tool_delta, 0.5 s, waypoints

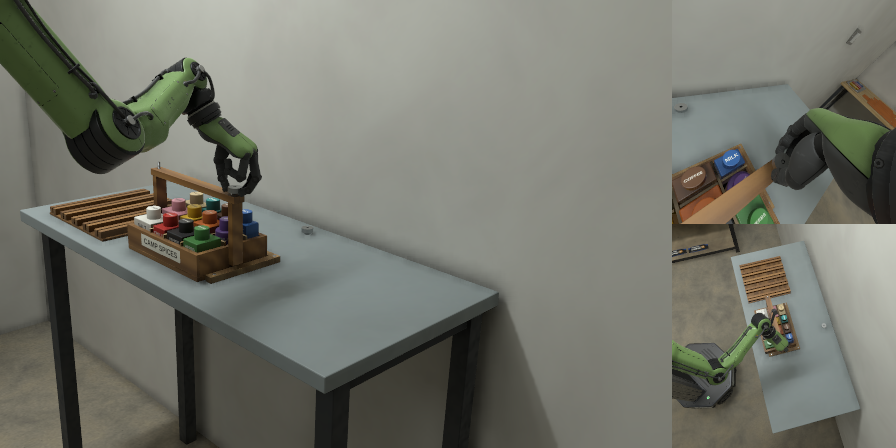R -180 377 1340, -6 99 10, 97 8 -23, 20, tips 16 28 125, 24 62 125, 6 63 124, -10 40 61. Base. Camera 557, 1 32 95, 100 -4 0

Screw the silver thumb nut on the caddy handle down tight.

R500500499499499489507t500496500i500505500m500505500r500500501 B500500500
